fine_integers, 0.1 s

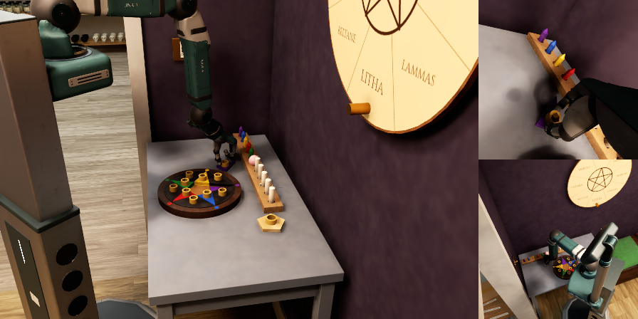R 548 -111 28, -5 2 -100, 96 -26 -5, 13, tips 15 26 124, 15 66 126, 6 44 74. Base. Camera -519 -1061 782, 68 57 -46, 64 -77 1
54798,-11130,2833,-24616,-18756,376,1325,1522,2647,12417,1514,6563,12579,628,4381,7399,0,0,0

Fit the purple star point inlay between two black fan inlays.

54784,-11133,2808,-24643,-18611,286,0,1525,3478,12256,1617,5727,12314,628,4380,7097,-26,0,3
